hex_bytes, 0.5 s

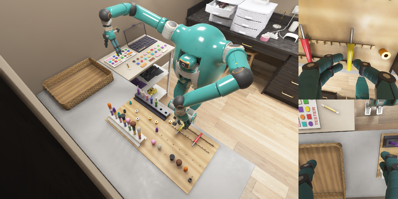R -277 642 1014, 0 100 0, 74 0 -67, 126, tips 0 -75 146, 12 74 147, -12 74 147. L 189 888 537, 18 98 2, -74 12 66, 20, tips 0 19 145, 12 -18 146, -12 -18 147. Base. Camera 955, -2 76 64, 100 2 0

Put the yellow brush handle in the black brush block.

80080080080080080000080080080080080080080080080081883F9B2800800800E4E8007C180A80083B7F780084780A800800800
